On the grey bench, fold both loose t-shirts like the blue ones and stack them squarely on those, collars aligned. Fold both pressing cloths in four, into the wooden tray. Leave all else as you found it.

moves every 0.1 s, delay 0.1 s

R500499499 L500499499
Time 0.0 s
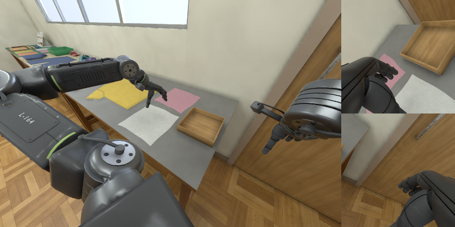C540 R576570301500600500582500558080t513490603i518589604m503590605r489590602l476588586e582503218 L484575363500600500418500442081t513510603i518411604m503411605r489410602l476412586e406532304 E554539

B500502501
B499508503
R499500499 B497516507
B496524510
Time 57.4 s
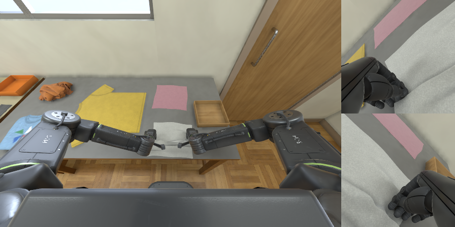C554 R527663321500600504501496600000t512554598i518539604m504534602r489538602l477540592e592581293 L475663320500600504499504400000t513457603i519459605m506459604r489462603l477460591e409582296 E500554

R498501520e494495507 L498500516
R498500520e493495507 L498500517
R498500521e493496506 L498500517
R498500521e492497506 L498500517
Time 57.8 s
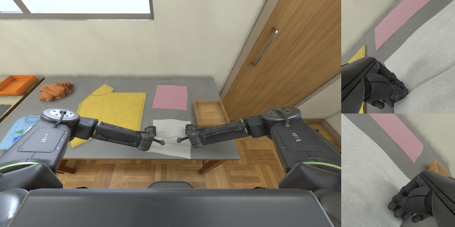C554 R526663328500600504501496600000t512554598i518539604m504534602r489538602l477540592e590579295 L474663325500600504499504400000t513457603i519459605m506459605r489462603l477460591e409581296 E500554

R498500521e492497506 L498500517
R498500521 L498500517
R497500521 L498500517
R497500520 L498500516e504495505
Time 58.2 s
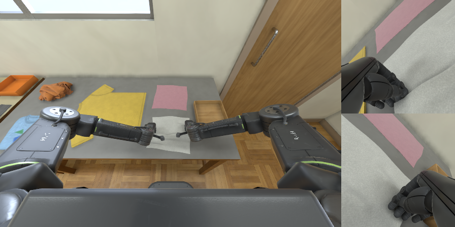C554 R525663335500600503501497600000t512555598i518539604m504534602r489538602l477540592e588578297 L474663331500600504499504400000t513457603i519459605m506459605r489462603l477460591e410579297 E500554

R498500519 L498500515
R499500517 L498500514
R499500515 L499500512
R499500512 L499500510
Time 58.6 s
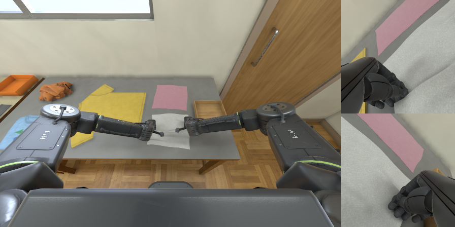C555 R525663342500600504501496600000t512555598i518539604m504534602r489538602l477540592e585578299 L473663336500600504499504400000t513457603i519459605m506459605r489462603l477460591e411578299 E500554

R499499510t505517488i497484491 L499500508t505468480i496519490
R499495507t504508494i498489494m500500499r500502500l500503500 L499495505t504477487i497514493m498506497r500498500l499498501
R500491504t502493502i499497498m500505501r500504500l499504500 L500491503t501493496i498506497m498503499r500496500l499496501
R500488501t501476506i500508501m500510502r500508500l499510500e501491503 L500488500t500513501i499494500m498493500r500492500l500491500
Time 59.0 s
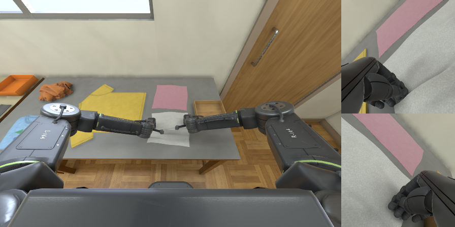C555 R524662344500600504501496600000t512554597i518539604m504534601r489540602l477542592e585577299 L473662338500600504499504400000t512456603i519459605m503459605r489460602l476458592e411577299 E500554

R500489499t501480507i500505502m499510504r500505500l500504500 L500489499t501508501i500498500m500498500r500496500l500496500
R500492498t500475508i500510502m499514505r500507500l500507500 L500492499t501513502i500493501m500493501r500493500l500494500
R500495498t500479509i501508501m499511504r500503500l501502500 L500494499t501510502i500496501m500496502r500497500l500497500
R500496498t499473509i501514500m498519505r500508500l501506500 L500495499t501516502i501490501m500491501r500493500l500494500
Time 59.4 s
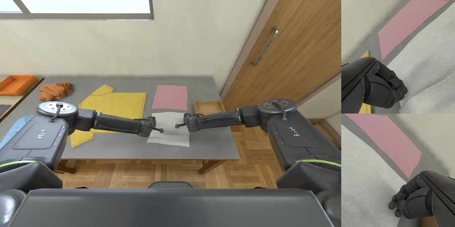C555 R524659344500600504501496600000t512552597i518539603m504535599r489548602l476549592e585575300 L473659339500600504499504400000t512465604i518454606m503453605r489453602l477451592e410575299 E500554

R500496498t499478510i502509501m498512505r500501500l501501500 L500496499t500506500i500497500m500498500r500498500l500498500
R500496498t499472509i502515502m498515505r500505500l500505500 L500497499t500508500i500493500m500494500r500493500l500494500
R500496497t498476508i502510502m498513505r500499500l500501500 L500497499t501502501i499498500m500498500r500497500l500497500
R501497497t498474507i503515503m498516505r500505500l500506500 L500497499499500500500t501507501i499493500m500492500r500492500l500493500
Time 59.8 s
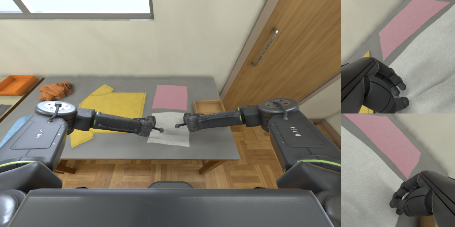C555 R524658344500600504501496600000t512551598i519542600m503540599r489552602l477553592e586574299 L473658339500600504499504400015t512474604i518447606m503448605r489447602l477446592e409575299 E500554

R501497496t497476507i503509503m499511504r500499500l500499500 L501497499t500502500i499498500m500497500r500498500l500497500
R501497496t497471507i502514504m499515505r500504500l500504500 L501497499t500507500i500493500m500493500r500493500l500493500
R501497496t497479505i501506502m500507503r500499500l500499500 Lt500501500i500499500m500499500r500499500l500499500
R501498495t500487501i500508502m500508502r500505500l500505500 L500498499t500506500i500494500m500494500r500494500l500494500
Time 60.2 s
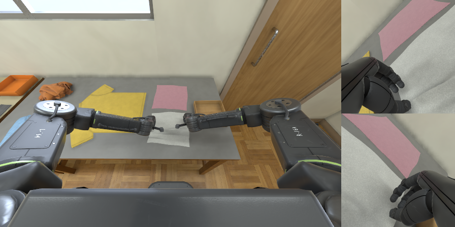C555 R525657343500600504501496600012t510528605i521553603m502552603r489554602l477555592e586574299 L473657339500600503499503400024t512479605i518442606m503442605r489442602l476440592e409574299 E500554

R501498495t501496500i499503501m501503501r500502500l500502500 L500498499t500501500i500499500m500499500r500499500l500499500
R501498494t502492500i499508501m501508501r500508500l500508500 L500498499t500507500i500494500m500494500r500494500l500493500
R501498494t501498500i498501501m500502501r500502500l500502500 L501498499t500501500i500499500m500499500r500499500l500499500
R501499494t501494500i498506500m500506500r500506500l500506499 L501498499t500506500i500494500m500494500r500494500l501494500
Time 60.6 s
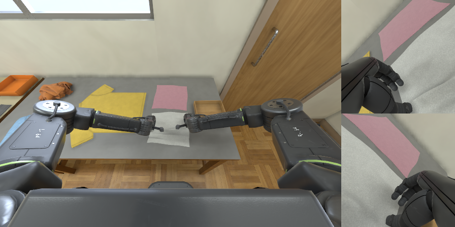C555 R525657341500600504501496600028t511519605i520560605m503560605r489560602l477561592e587574299 L473657338500600503499503400034t512484605i518437606m503437605r489437603l476435592e409574299 E500554

R501499494t501499500i499501500m500501500r500502500l500501499 Lt500501500i500499500m500499500r500499500l501499500
R502499493t501493500i499507500m500507500r500507500l500507500 Lt500507500i500494500m500494500r500494500l500494499
R502499493t501499499i499501500m500501500r500501500l500501500 L500499499499500500500t500501500i500499500m500499500r500499500l500499499
R502499493t501494499i499505500m500506500r500506500l501505500 Lt500506500i500494500m500494500r500494500l500494500
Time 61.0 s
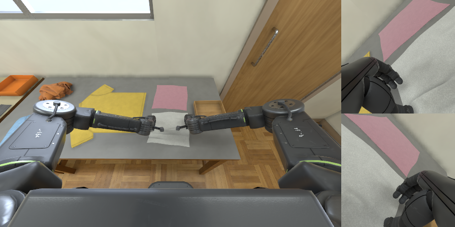C555 R525656340500600504501496600036t512515605i519564605m503564605r489564602l477566592e588574298 L473656338500600503499503400041t512488605i518434606m503433605r489433603l477432592e409574299 E500554

R501499493t501491500i499509501m501509500r500510500l500509500 Lt500510500i500490500m500491500r500490500l500492499
R501499494t501488500i500512500m501512500r500512500l500512499 L501499499l500492499
Rt500491500m500509500
hold
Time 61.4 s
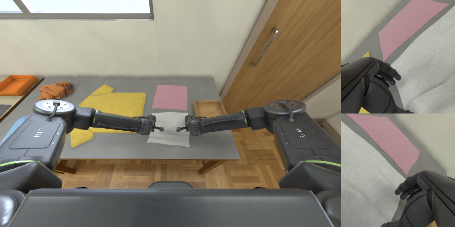C555 R526656338500600504501496600056t513505605i518574606m504574605r489574603l477576591e589574298 L473656338500600502499502400060t512497605i518424606m503425606r489424603l477423591e409574299 E500554

L500499499
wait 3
R499500499t500499500r500501500l500501500 L500500500m500499500l500499500
R498501499i500501500m500501500r500502500l500502499 Lt500501500m500498500r500499500e503497503
R497501499 L501501501
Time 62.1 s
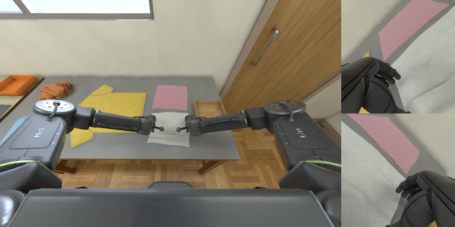C555 R526656338500600504501496600062t512502604i518576605m503577605r489577602l477578591e589574298 L473656339500600502499502400062t512498605i518423606m503424605r489423603l477422590e409574299 E500554

R497502500t500499500i500502500m500502500 L501502502i500498500r500498500l500499500
R496503499m500501500 L501504503
R496504499t500498500m500502500r500502500 L501505502t500501500m500498500l500498499
R496505499i500501500m500501500 L501505502
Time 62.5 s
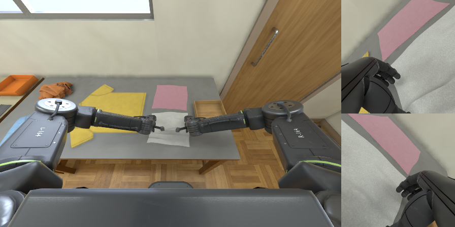C555 R525657338500600504501496600065t512501604i518578605m503578605r489578602l477579590e588575298 L474657339500600502499502400065t512499605i518422606m503422605r489421603l477421590e410573300 E500554

R498506499e495502502 L501506501
R499507499e495502502 L501507500
R500508499 L501508499
R500508499 L500508499
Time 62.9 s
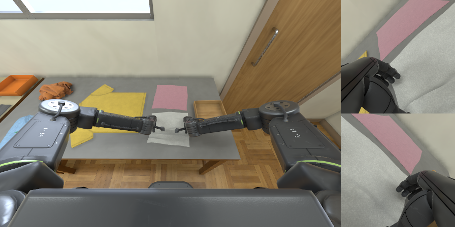C555 R524659338500600504501496600067t512499604i518579605m503579605r489580602l477579590e587576298 L474660340500600502499502400066t512500605i518422606m503421605r489421603l477420590e412575300 E500554

R500508499 L500508499
R500507499 L500507499
R500506499 L500506499
R500504499 L500504500
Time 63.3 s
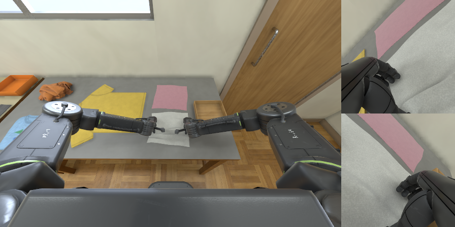C555 R524662338500600504501496600067t512499604i518579605m503579605r489580602l477579590e586577298 L474662340500600502499502400066t512500605i518422606m503421605r489421603l477420590e412576300 E500554

hold
R500503499 Lt501500500
Rt501500500 L500502499
Lm501500500
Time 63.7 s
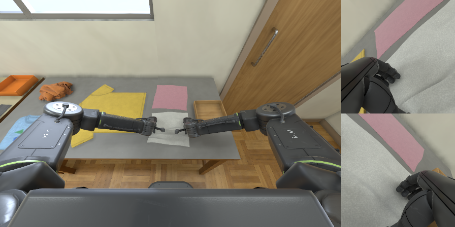C554 R524662339500600503501497600067t512499604i518579605m503579605r489580602l477579590e585578299 L474663341500600502499502400067t512501604i518422606m503421605r489421603l477420590e413577300 E500554

Rt502501500
Rt501504501i500497501m500499500r500495500l500497501 Lt501499500i500498500r500503499l500503501
Rt501509501i500495501m500498500r500493500l500495502 Lt501493501i500502500m500502500r500505499l500504502
Rt501503500i500499500r500499500l500499501 Lt501486501i499505500m500504500
Lt501483501i499507501m500505500r500502500
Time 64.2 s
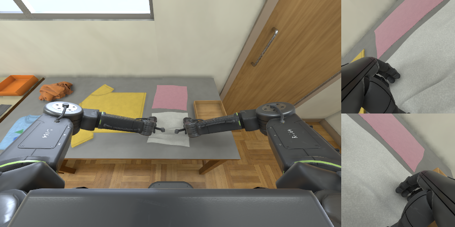C554 R524662338500600503501497600064t511500604i518576606m503578605r489575602l477576591e585578299 L474663341500600502499502400066t512500605i518422606m504421605r489425602l477422591e413577300 E500554

Rr500499500l501500500 Lt501484500i500506500m500504500r500501500l500502501
Rt501508501i500497500m500498500r500495500l500496501 Lt501486499i500505500m500503500r500502500l500502501
Rt501505501i500498500r500499500l500499500 Lt501489499i500504500m500503500r500503500l500503500
Rt501506501m500499500r500497500l500498500 Lt501490498i500505499m500506499r500507500l500506500
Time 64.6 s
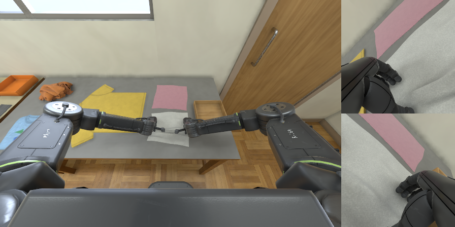C554 R524662339500600503501497600063t511500604i518576605m503576605r489573603l477574592e585578299 L474663341500600501499501400047t512488605i517430606m504426605r489427602l477425592e413577301 E500554

Rt502512501i500497501m500498500l500499500 Lt501494499m500506500r500508500l500507500
Rt502518500i500494500m500497500 Lt501497500i500504499m500506500r500508500l500507500
Rt502519500i499493500 Lm500505500r500507500l500507500
Rt501500500i500502499m500499500r500502500l500503500 Lt500501500i500502500
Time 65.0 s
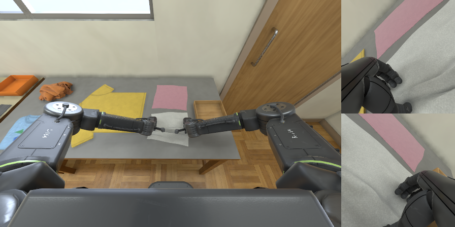C554 R524662339500600503501497600053t512507605i518571606m503574605r489572602l477573592e585578299 L474663341500600502499502400036t513482604i517434605m504433605r489436602l477434592e413577301 E500554

Rt501497500i500502500m500499500r500501500l500501500 Lt500502500i500501500l500502500
Rt501495500 Lt500506500i500497500m500497500r500496501l500497500
Rt501495500 Lt500510501i500494500m500494500r500490501l500490500
Lt500511501i500493500m500493500r500489500l501492500
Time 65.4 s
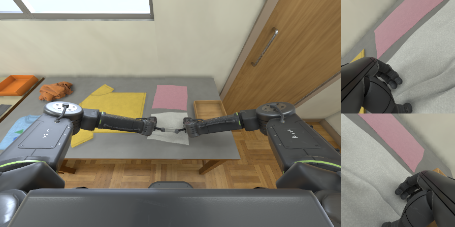C555 R524662339500600503501497600051t512509604i518572606m503573605r489573603l477574592e585578299 L474663341500600502499502400038t513484604i517433605m504433605r489435603l477433592e413577300 E500554

Rt501495500 Lt500511501m500494500l501495500
Lt500511500m500497500l500497500
Rt501495500 Lt500509500
Rt501495500 Lt501508500
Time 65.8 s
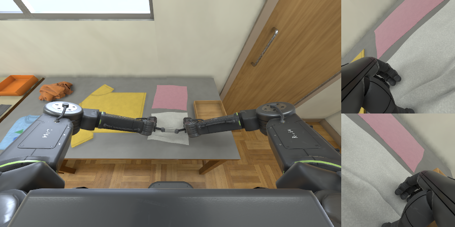C555 R524662339500600503501497600051t512508604i518572606m503573605r489573603l477574592e585578299 L474663341500600502499502400052t512492604i517428605m504428605r489427602l477426592e413577300 E500554

Rt501501500r500496500l500496500 Lt501503500i500502500m500502500r500502500l500502500
Rt501507500i500497500m500498500r500494500l500495500 Lt501495500m500501500r500505500l500504500
Rt500502500i500500499m500499500r500497500l500498500 Lt501487500i500505500m500502500r500506500l500505500
Rt501507500i500497500m500498500r500497500l500497500 Lt501482499i500507500m500503500
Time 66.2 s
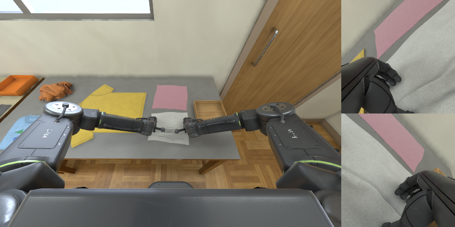C554 R524662338500600503501497600049t512509604i518570606m503572605r489569603l477570592e585578299 L474663341500600501499501400053t512494604i517430605m504429605r489430602l477429592e413577300 E500554

Rt500501500m500498500r500501500l500501500 Lt501482499i500507500m500504500r500503500l500502500
Rt501504500r500497500l500497500 Lt501486498i500507499m500505500r500504500l500504500
Rt501509500i500496500m500497500r500497500l500497500 Li500506500m500506500r500506500l500506500
Rt501501501i500499500m500499500r500498500l500498500 Lt500498500i500504500m500505500r500507500l500507500
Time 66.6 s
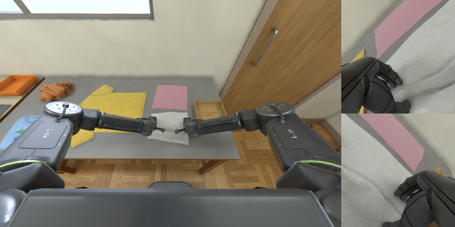C554 R524662339500600503501497600047t512510604i518568606m503570605r489567603l477568592e585578299 L474663341500600502499502400028t513477603i517438605m504433605r489435602l477434592e413577300 E500554

Rt501507500i500497500m500498500r500497500l500497500 Lt500502501i500501500r500506500l500505500
Rt501513498i500494499m500496499r500497500l500497500 Li500501500m500503500r500505500l500504500
Rt501514498 Ll500503500
Ri500495499m500496499r500497500l500497500 Lt500504501
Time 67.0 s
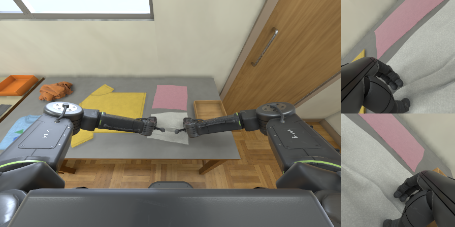C554 R524662338500600503501497600032t512519603i518562605m503565605r489563603l477564592e585578299 L474663341500600502499502400024t513476603i517440605m504438605r489443602l477441592e413577300 E500554

Rt501504500i500498500r500496500l500496500 Lr500501500l500502500
Rt500499501m500498500r500495500l500496500 Lr500501500
Rt500497501l500497500
Rl500498500 Lr500501500
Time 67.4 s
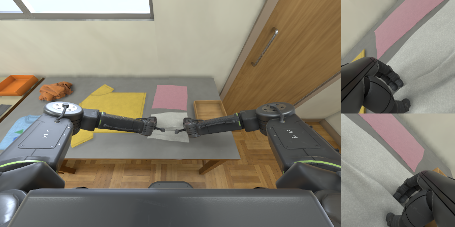C555 R524663338500600504501496600026t513523603i518560605m503563605r489558603l477559592e585578298 L474663341500600502499502400024t513476603i517441605m504439605r489445602l477443592e413577300 E500554

Rr500498500l500498500
Rt500497501
R500500499t500495501i500502500r500502500l500502500
R500497500t500493502i500503501m500501501r500506500l500505500
R500496500t500489502i500507501m500505501r500510500l500511500 Lt500504501
R500496501t500493501i500503501m500502501r500506500l500506500
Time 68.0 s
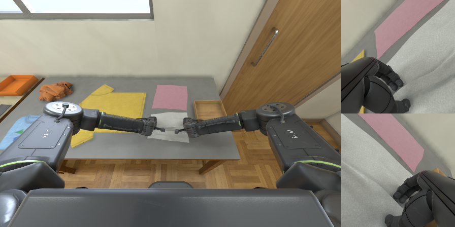C555 R524662338500600504501496600032t513519604i518562605m503563605r489561603l477562592e585578298 L474663341500600502499502400024t513476603i517441605m504439605r489445602l477443592e413577300 E500554

R500497501t500493500i500505500m500504500r500507499l500507500
R500498502t500499500i500500499m500500499r500501499l500501500 Ll500501500
R500499503t500497500i500503500m500503500r500504500l500503500
R500500504499500500500m500502500r500501500
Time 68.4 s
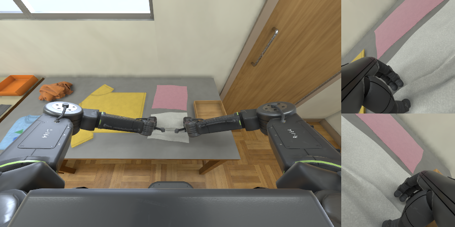C555 R524661339500600504501496600042t512512605i518566605m503567605r489567602l477569592e586577298 L474663340500600502499502400024t513476604i517441605m504439605r489445602l477443592e413577300 E500554

R500500504t500497499i500503500m500503500r500503500l500502500
R500500504t500498500l500501500
R500499503i500502500l500501500
R500499502t500499500m500501500r500501500l500501500
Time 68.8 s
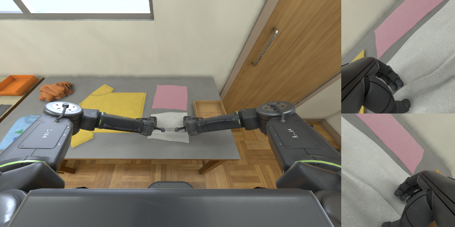C555 R524662341500600503501497600048t512509605i518570605m503570605r489570602l476572592e585577299 L474663340500600502499502400024t513476604i517441605m504439605r489445602l477444592e413577300 E500554

R500499501i500501500
R500500501499500500500
R500503500
R500505500
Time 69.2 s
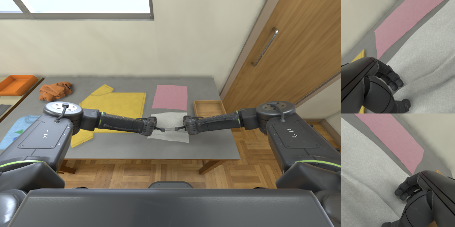C555 R524662341500600502501498600049t512509604i518570605m503570605r489570602l476572592e585577299 L474663340500600502499502400024t513476604i517441605m504439605r489445602l477444592e413577300 E500554

R500505499
hold
hold
R501502499501500500500t501502500i500498500m500498500r500498500l501498500
Rt501506500m500499500r500494500l501494500 Lt500505501i500499501r500498500l500498500
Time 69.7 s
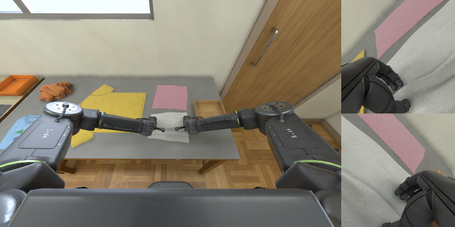C555 R524662341500600502501498600049t512508604i518570605m503570605r489570602l476572592e585577299 L474663341500600502499502400024t513477604i517441605m504439605r489445602l477444592e413577300 E500554

Rt501512500i500495500m500497500 L500502498501500500500t500506501i500498500m500499500r500495500l500495500
R500502499502500500500t501518498i500492499m500496499 Lt500505501i500499500m500501501r500495500l500495500
Ri500492499m500495499r500497500l500498500 L500502499501500500500r500496500l500496499
Rm500495500r500496500l499496500 L500502499501500500500t500502501i500502500r500501500l500500499
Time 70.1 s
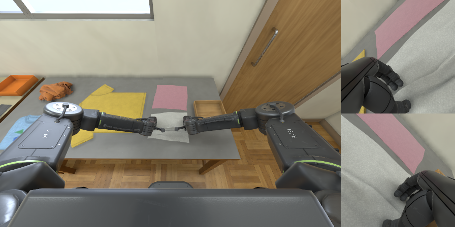C554 R524662342500600502501498600038t513516604i518565605m503567605r489565602l477566592e585578299 L474663341500600503499503400026t513478604i517440605m504438605r489441602l477440592e413577300 E500554

Rt501509498i500494499m500494500r500494500l500494500 Lt500499500m500501500r500505500l500504500
R501501499501500500500i500494500m500495500r500495500l500495500 L499502498501500500500t500493499i500504499m500502499
R501501499501500500500t500506499i500494500m500495500r500495500l500495500 L499502498t501487497i500507499m500504499l500504500
R500500499501500500500t500504500i500496500m500496500r500496500l500496500 L499502498501500500500t501487497m500504499
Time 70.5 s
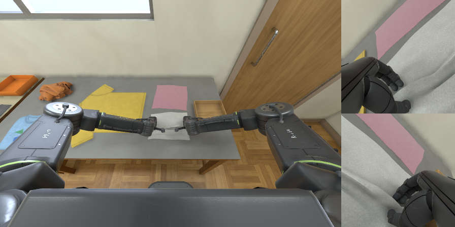C555 R524663342500600504501496600017t514529602i518557604m503561604r489559602l477561592e585578299 L474663341500600503499503400023t513477604i517442605m504440605r489444602l476442592e413577300 E500554

R500501499501500500500t500504499i500496499m500496499r500496500l500496500 L500501499502500500500t501490497i500505499m500503499r500502500l500502500
R500500499501500500500t500504499i500496499m500496499r500496500l500496500 Lt501494498i500504499m500503499r500503500l500503500
R500500498501500500500t500504499i500496499m500496500r500496500e498499501 Lt500496499i500504499m500503500
R500500499501500500500l500497500e499498501 L500500499501500500500r500502500
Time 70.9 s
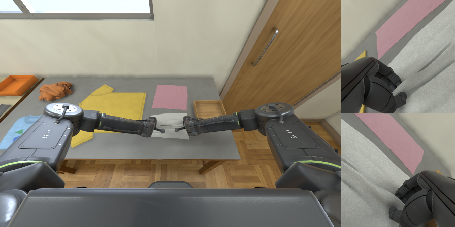C555 R524663341500600505501495600007t514534601i518552604m503555604r489554602l477555592e585578298 L474663340500600505499505400005t514464601i517448604m504445604r489447602l476445592e412578299 E500554

R500500499501500500500t500502500i500498500m500498500e498499501 Lt500497500m500502500r500502500l500502500
R500500499501500500500t500503500i500498500m500497500r500498500l500498500 L500500499501500500500i500503500m500502500r500502500
Ri500498500r500498500l500498500 Lt500497499r500502500l500502500
R500500499501500500500i500497500r500498500l500498500 L500500499501500500500t500496499i500504499m500503500r500502500l501502500
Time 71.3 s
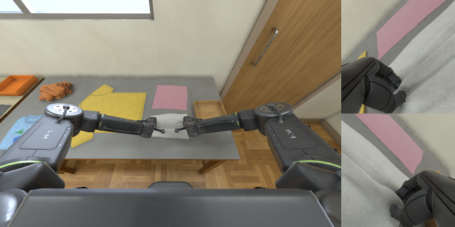C555 R524663341500600506501494600002t514537601i518550603m503553604r489551602l477553592e584578298 L474663340500600506499506400002t514463601i517449604m504446604r489449602l476447592e412578299 E500554

Rt500504499m500497500r500497500l500497500 Li500504499r500502500
R501500499501500500500i500496499 L499500499501500500500l500502500
Rm500497500 Lt500495498i500505499m500503499r500502500
Rt500505498m500497499r500498500l500498500
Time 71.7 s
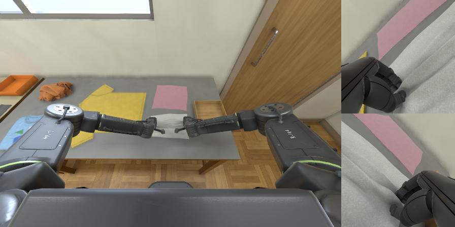C555 R524663341500600507501493600000t514537601i518549604m503550604r489548602l477550592e585579298 L474663340500600507499507400001t514462601i517450604m504448605r489451602l477450592e412579299 E500554

R500500499i499495499 L500500499l500501500
Lm500503499
Li500505498
Rt500506498i500495498m500498500r500499500l500499500 Lm500504499
Lt500494498r500501500
Ri500494498
Ll500501500
Rr500499500 Li499506498
R500498499t500507497m500498499 L500499499
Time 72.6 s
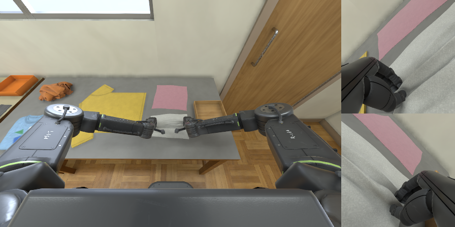C555 R524663341500600507501493600000t514537602i518549604m503548604r489545602l477547592e585579298 L474663340500600507499507400000t514462602i518450604m503448605r489453602l477452592e412579299 E500554

R500496499 L500496499
R501492500 L499492500
R501488500 L499488501
R500485500l500499500 L499485501
R500484500 L500483501e497489503
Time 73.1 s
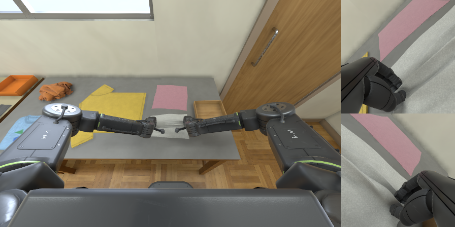C555 R524661341500600507501493600000t514537602i518549605m503548604r489545602l477547592e586577298 L474661340500600507499507400000t514462602i517450605m504449605r489453602l477452592e411578299 E500554

R500483501501500500500 L500482502501500500500e498488504
R501482502 L500481503
R501481502502500500500 L499481504502500500500
R501479503502500500500e503487503 L499480504502500500500
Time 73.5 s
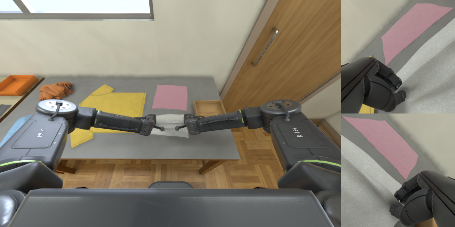C555 R524656342500600508501492600000t514537602i518549605m503548604r489545602l476546592e587575298 L474655341500600508499508400000t514462602i517450605m504449605r489453602l477452592e410574300 E500554

R500479504503500500500 L499479505503500500500
R500479504503500500500 L500478506503500500500
R500479505503500500500 L500478507503500500500
R501479506503500500500 L500479508503500500500
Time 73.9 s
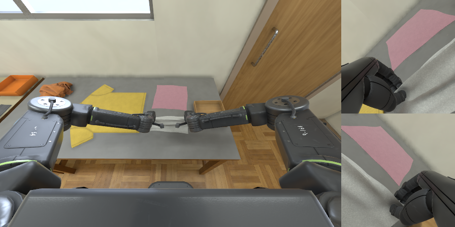C555 R524648343500599511501489599000t514537602i518549605m503548604r489545602l476546592e589570299 L474648344500599511499511401000t514462602i517450605m504449605r489453602l477452592e408570300 E500554

R501479508 L499480508
R501480508503500500500 L499481509503500500500
R500481508 L499481509e499490502
R500482508503500500500 L500482509503500500500e500489503
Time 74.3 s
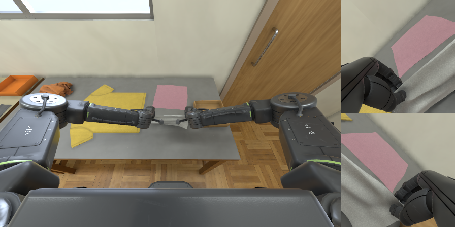C555 R524641346500599514501486599000t514537602i518549605m503548604r489545602l476546592e590567299 L473642347500599514499514401000t514462602i517450605m504449605r489453602l477452592e407567300 E500554

R501484508 L500483508
R501486507502500500500 L500486508502500500500
R501487507502500500500e499490503 L500487507502500500500
R500489506e498492503 L500489506
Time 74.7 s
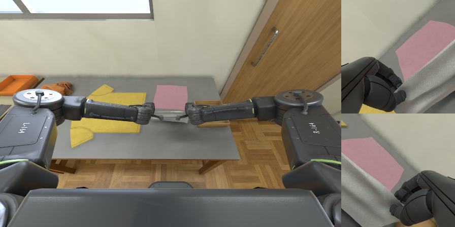C555 R525637349500599516501484599000t514537602i518549605m503548604r489545602l476546592e591565299 L474637349500599516499516401000t514462602i517450605m504449605r489453602l477452592e407564301 E500554

R500492504 L500491505
R500495502501500500500 L500495503501500500500
hold
L500499499
